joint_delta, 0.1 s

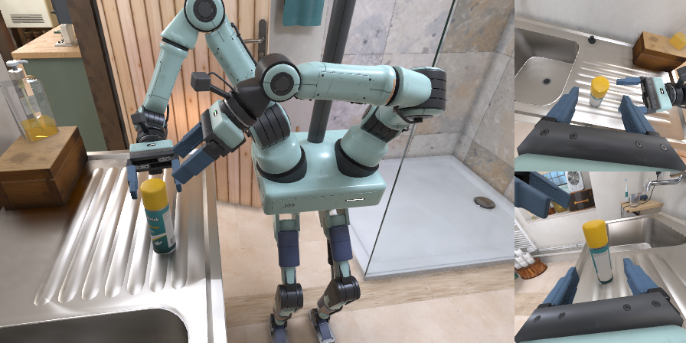R joints -11 -19 -91 133 73 69 28, 158 -457 104, 96 13 -25, 13 -99 0, 82. L joints -31 56 61 73 122 -47 2, 230 -389 211, 3 -76 -65, -100 -4 0, 75. Torso joints 268. Camera 739 -340 529, -81 14 -56, 16 99 2

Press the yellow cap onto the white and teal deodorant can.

R513499503497490510506500 L505494506503505494498500
